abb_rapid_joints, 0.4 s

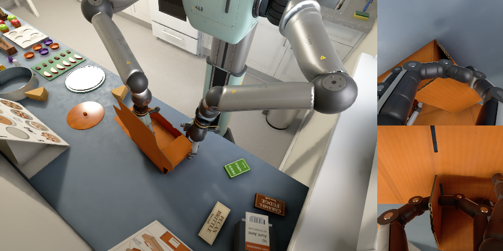R joints 84 13 -118 88 -66 -16 87, 520 -89 886, 15 -13 -98, 20 97 -10, 0, tips 0 -12 128, 23 83 142, 0 4 129, -23 77 145. L joints 82 45 -112 118 -52 -28 16, 463 149 931, 25 -16 -95, 74 66 8, 78, tips 0 48 145, 23 23 103, 0 -47 146, -23 -103 129. Torso joints 870. Base. Camera 818 382 1672, -48 -32 -81, -59 81 3
T_ROB_R: MoveAbsJ [83.7,13.1,-117.8,88.1,-65.5,-15.7,87.4], vmax, fine, tool0;
T_ROB_R: g_MoveTo 0.0;
T_ROB_R: Set_thumb [0.0,-11.8,128.3];
T_ROB_R: Set_index [23.0,82.6,142.4];
T_ROB_R: Set_middle [0.0,4.2,129.3];
T_ROB_R: Set_ring [-23.0,77.3,145.1];
T_ROB_L: MoveAbsJ [81.9,44.7,-111.7,117.9,-52.4,-27.9,15.9], vmax, fine, tool0;
T_ROB_L: g_MoveTo 77.6;
T_ROB_L: Set_thumb [0.0,48.3,144.8];
T_ROB_L: Set_index [23.0,22.6,102.7];
T_ROB_L: Set_middle [0.0,-47.0,146.3];
T_ROB_L: Set_ring [-23.0,-102.9,128.8];
Set_torso [869.5];
Set_base [0.0,0.0,0.0];

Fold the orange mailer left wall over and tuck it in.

T_ROB_R: MoveAbsJ [82.7,11.0,-118.9,85.7,-66.8,-15.3,87.3], vmax, fine, tool0;
T_ROB_R: Set_thumb [0.0,6.8,114.9];
T_ROB_R: Set_index [23.0,77.8,145.4];
T_ROB_R: Set_middle [0.0,-23.3,106.5];
T_ROB_R: Set_ring [-23.0,78.1,145.2];
T_ROB_L: MoveAbsJ [84.0,34.1,-114.5,120.7,-60.7,-40.3,22.5], vmax, fine, tool0;
T_ROB_L: g_MoveTo 76.6;
T_ROB_L: Set_thumb [0.0,48.0,145.3];
T_ROB_L: Set_index [23.0,21.7,97.7];
T_ROB_L: Set_middle [0.0,-46.5,146.4];
T_ROB_L: Set_ring [-23.0,-103.1,128.6];
Set_base [0.0,-0.1,0.0];
